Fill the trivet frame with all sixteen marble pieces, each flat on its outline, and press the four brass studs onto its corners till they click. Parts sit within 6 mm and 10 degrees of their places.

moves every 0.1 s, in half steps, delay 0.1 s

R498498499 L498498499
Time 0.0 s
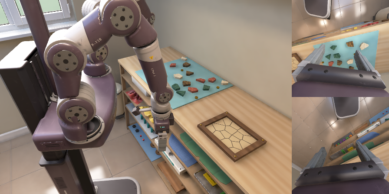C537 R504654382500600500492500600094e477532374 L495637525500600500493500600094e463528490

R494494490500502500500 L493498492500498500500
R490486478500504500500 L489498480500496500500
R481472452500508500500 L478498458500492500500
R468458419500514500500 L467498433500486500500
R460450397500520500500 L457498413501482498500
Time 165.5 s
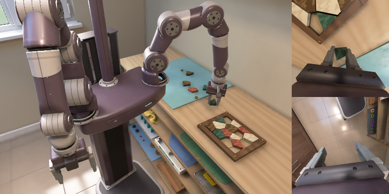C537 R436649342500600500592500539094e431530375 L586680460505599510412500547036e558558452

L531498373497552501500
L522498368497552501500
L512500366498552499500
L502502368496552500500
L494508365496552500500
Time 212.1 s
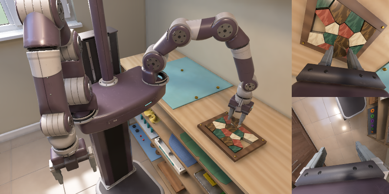C537 R436649342500600500592500539094e431530376 L603681425499600502434498575044e566565435

L521522395497538498500
L516524424498528499500
L509520457498516499500
L503512483498506499500
L499506497
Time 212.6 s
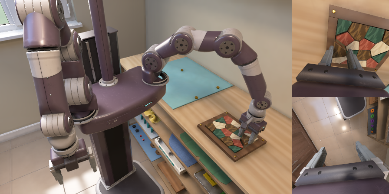C537 R436649341500600500592500539094e431530376 L607687407500600501452499588044e567574425

hold
hold
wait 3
L498498503
hold
L498498503
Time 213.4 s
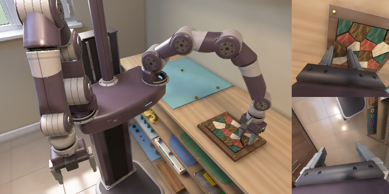C537 R436649342500600500592500539094e431530376 L607687407500600501452500588044e567574425

hold
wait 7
L497500501
L498504503
L498508503
L499508502
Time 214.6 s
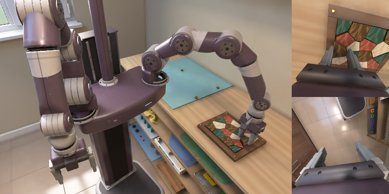C537 R436649342500600500592500539094e431530376 L607689408500600501452499588044e568575425

L497508501
L497508501
L497506501
L500504500
L500502500
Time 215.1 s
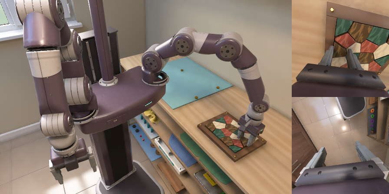C537 R436649342500600500592500539094e431530376 L607691408500600501452500588044e568577424

hold
hold
L496498502500500500514
L496498502500500500505
hold
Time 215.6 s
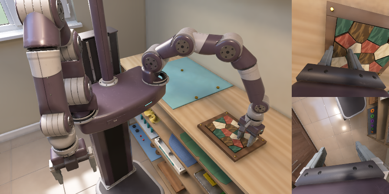C537 R436649342500600500592500539094e431530376 L607691408500600501452500588051e568577424

hold
hold
L500490500
L499478502498500499487
L499466511
L500456525500498500500
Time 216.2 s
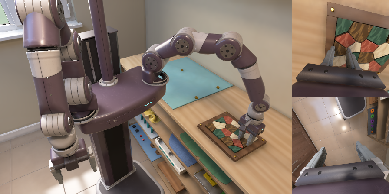C537 R436649341500600500592500539094e431530376 L607689408500600500452500588036e568574426

L500456557502494501500
L501464591500490500500
L502480614499488502500
L503492624501486503500
L506498628502486501500
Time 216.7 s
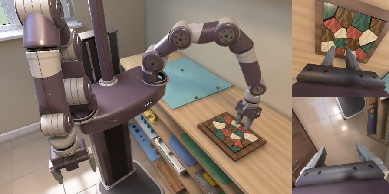C537 R435649342500600500592500539094e431530376 L607680429500600499446501584036e568565441

L506500628503486499500
L503500628503486499500
L503498628502486501500
L504498631500486500500
L505498629501486498500
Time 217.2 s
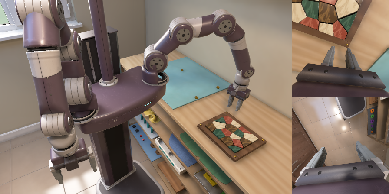C537 R436649342500600500592500539094e431530376 L609680463500600499435500576036e568565462

L504498627503486499500
L504498627503488499500
L503498628503488499500
L503500628502486501500
L506508628502486501500
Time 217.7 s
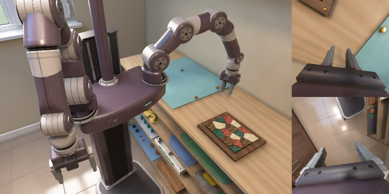C537 R436649342500600500592500539094e431530376 L609680497500600499426501568036e567570482

L505518625503486499500
L502528609503488499500
L501532583503492499500
L500530553503494499500
L501522523
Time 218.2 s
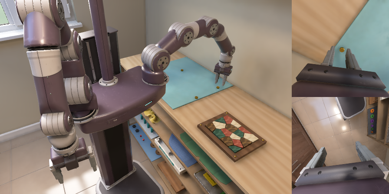C537 R436649342500600500592500539094e430530376 L610687525500600499420500560036e566584496

L501512505
hold
hold
hold
hold
hold
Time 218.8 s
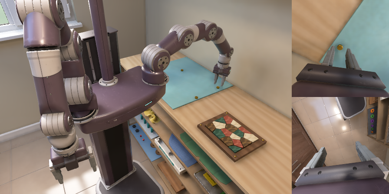C537 R436649342500600500592500539094e431530375 L611689527500600500419500559036e566586497

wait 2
L499506495
L499516495
L499522497
L499522497
L498518499
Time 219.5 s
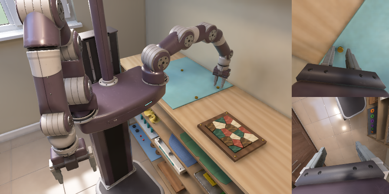C537 R436649342500600500592500539094e431530376 L611694526500600500419500559036e567590497

L498512499
hold
L498500499
L498500499500500500479
hold
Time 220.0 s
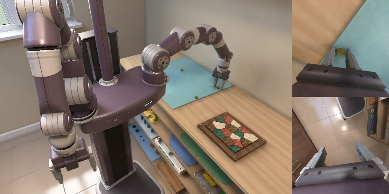C537 R435649342500600500592500539094e431530375 L611696526500600500419500559025e567592497

hold
hold
hold
L498496499501500498494
hold
L498494499500500500500
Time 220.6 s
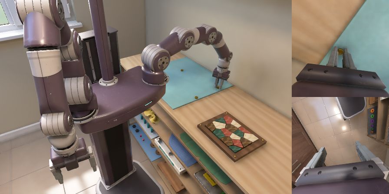C537 R436649342500600500592500539094e431530375 L611696526500600500419500559019e567591497

L498490499
L498480499
L498472499
L498470499
L498474499
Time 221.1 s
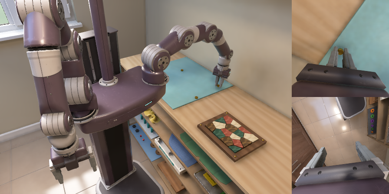C537 R436649342500600500592500539094e431530375 L611691526500600500419500559019e566587497

L497484498
L498492499
hold
hold
hold
L500488484500506500500
